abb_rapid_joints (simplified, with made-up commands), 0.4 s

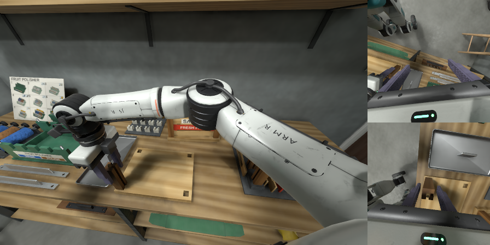R joints 98 -13 -100 58 -77 84 7, 465 123 120, 0 0 -100, 89 -45 0, 54. L joints 148 68 -125 104 114 -105 33, 381 381 298, 0 0 -100, 0 100 0, 128. Torso joints 343. Base. Camera 152 -29 526, 75 -27 -60, -34 -94 0
T_ROB_R: MoveAbsJ [97.8,-12.9,-99.8,58.4,-77.2,84.1,6.8], v10, fine, tool0;
T_ROB_R: g_MoveTo 53.7;
T_ROB_L: MoveAbsJ [148.1,68.0,-125.0,104.3,114.0,-104.7,32.9], v10, fine, tool0;
T_ROB_L: g_MoveTo 128.0;
Set_torso [342.7];
Set_base [0.0,0.0,0.0];

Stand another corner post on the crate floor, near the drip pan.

T_ROB_R: MoveAbsJ [99.1,-12.8,-98.9,58.4,-76.6,85.2,6.8], v20, fine, tool0;
